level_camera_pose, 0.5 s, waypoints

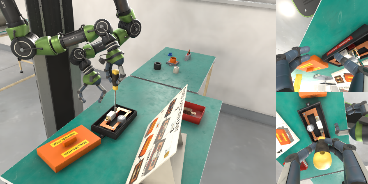R -82 466 930, 0 100 2, -77 -1 64, 21, tips 0 -21 145, 12 15 146, -12 20 145. L -200 605 950, 3 91 -41, 100 0 7, 59, tips 0 39 137, 12 -38 138, -12 -37 138. Base. Camera 685, 3 49 87, 100 -6 0
R480616483500600502423499564021t500500500i500500500m500500500 L450651488503591459600500507059t500500500i500500500m500500500 B500500500

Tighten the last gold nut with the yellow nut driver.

R480616483501600501458500591007t500528487i500481492m500477491 Lm500499500
